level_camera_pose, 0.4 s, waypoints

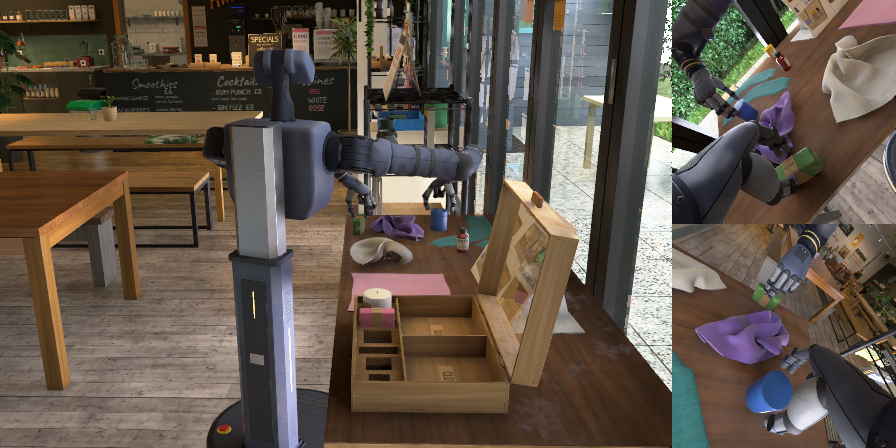R 362 660 2306, 0 100 1, -92 0 39, 71, tips 15 4 125, 24 91 125, 6 91 125, -10 40 65, -21 39 59. L 73 675 2285, 0 100 0, -95 0 30, 35, tips 16 -24 123, 23 -73 125, 6 -74 125, -10 -40 65, -22 -39 59. Base. Camera 743, 0 30 95, 100 2 0
R590665826500600501408500539071t500500500i500500500m500500500r500500500l500500500 L518669821500600500405500530035t500500500i500500500m500500500r500500500l500500500 B500500500

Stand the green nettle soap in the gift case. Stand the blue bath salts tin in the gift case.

R590670826500600501408500539072t499499500r500500501l500501500 L518675821500600500404500529041t500506501i500499501m500499501r500500501l500500501
